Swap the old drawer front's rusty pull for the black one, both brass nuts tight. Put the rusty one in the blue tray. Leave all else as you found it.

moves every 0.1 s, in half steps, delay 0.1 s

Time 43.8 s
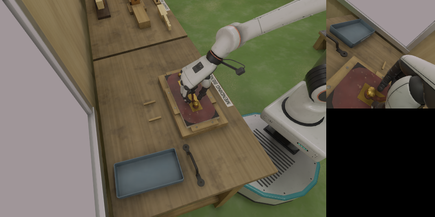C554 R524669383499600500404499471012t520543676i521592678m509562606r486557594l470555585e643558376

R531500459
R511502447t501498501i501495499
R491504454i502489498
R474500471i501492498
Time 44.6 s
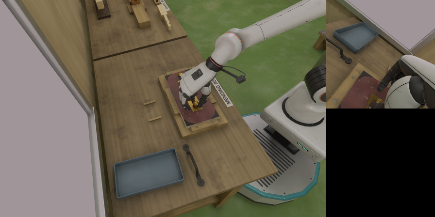C554 R519669375501600500404501471020t527535678i521592678m509561606r486557594l470555585e640558376

R523498522t494509498
R514498511t496508498
Rt499502499
Rt500499500
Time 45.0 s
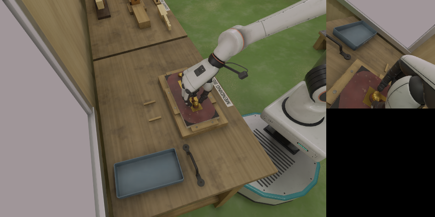C554 R522669379500600500404500471013t520542676i521592679m509561606r486557594l470555585e643558376

Rt501498501
Rt501503501i501493500
hold
Rt501506500i501493500
Rt500503499i500496499
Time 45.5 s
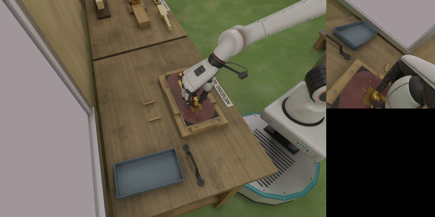C554 R522669379500600500404500471009t521544677i522587679m509562606r486557594l470555585e643558376

Rt501506498i501493498m500500498r500501498l500501498
Rt501510497i501490496m500499495r500500496l501501496
R500498500500492500500r500500496
R500496500500478500500t501511497i501490497m500500495r500500496l501501496
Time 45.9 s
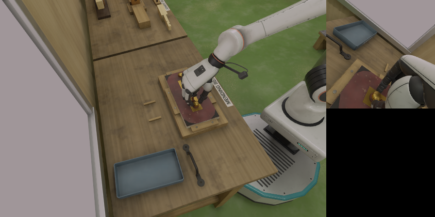C554 R522669379500600500405500470008t521544677i522586678m509561602r486557591l470556582e643558376

R500494500500468500500m500500495r500500496l501501496
R500490500498464500500r500501496
R502484498498472500500t501510498m500500496r500501496l500501497
R503480494m500500496r500501496l500501497
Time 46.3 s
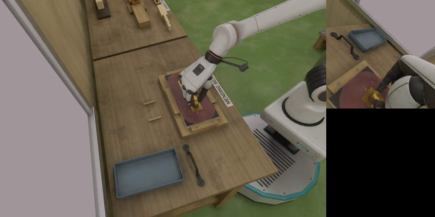C554 R522667379499600500414499448008t521545676i522586678m509561597r486557586l470557577e639558377

R507482483500498498500
R510486465m500500496r499501497l500501497
R514496454
R514508452m500501497r499502498
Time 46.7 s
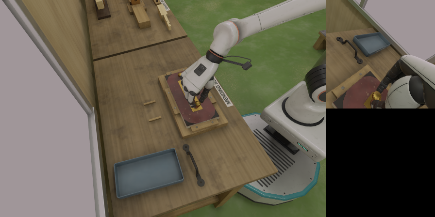C554 R524664372500600501416500446008t521544677i522586678m510562592r486558581l469559573e642558376

R512520463
R508526477m500502498r500502498
R504526488
R503522496
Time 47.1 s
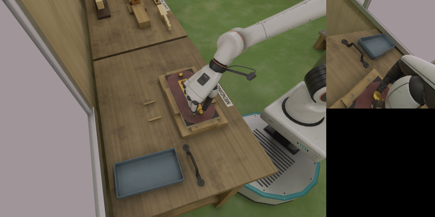C554 R526670366500600501416500446009t521544677i522586678m510564589r486560580l469559573e642558376

R502516498
hold
hold
R502502500t501508498i501493498
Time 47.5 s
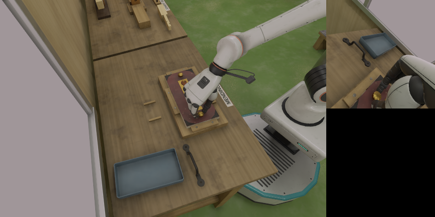C554 R526672366500600500416500446009t521544677i522586678m510564589r486561580l469559573e641558376

Rt500503499i500498499
Rt500499500i500501500
R500498500t500499500i500501500
R500486500t500498500i500502500
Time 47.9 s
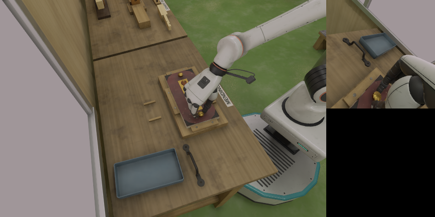C554 R526671366500600500416500446012t521542677i522587678m510564589r486561580l469559573e641558376

R500472502t500498500i499503500
R499456506500502500500t500495500i499506500m500499502r500499502l500499502
R496446512500504500500t500491500i499511500m500501505r500496504l500498505
R492448525500510500500t501494500m499500507r500498508
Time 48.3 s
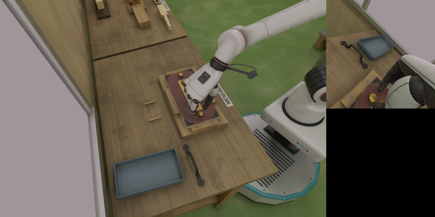C554 R526663367499600500415500447020t521537677i521594678m510563591r486559582l469558575e645558375

R487454540500514500500i500505500m500496508r500499506l501498508
R483466556500518500500m499498509r500500504
R481480568500522498500m500499507r500500503l501499506
R478492571500522498500m500502505r500500503l501500503
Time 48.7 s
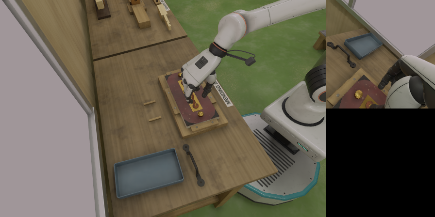C554 R522655379500600499409500460025t521534677i521599678m509561602r486557589l470556583e645558375

R479498567502518500500m500501503r500500503
R482500558502514500500r500500503
R486502550502510500500r500500503
R489502541
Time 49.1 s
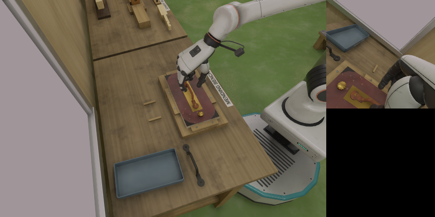C554 R518655391500600499405500469025t522534677i521599678m509562605r486557592l470556584e642558376

R491504531502502500500m500500501
R495500515
R499500504
hold
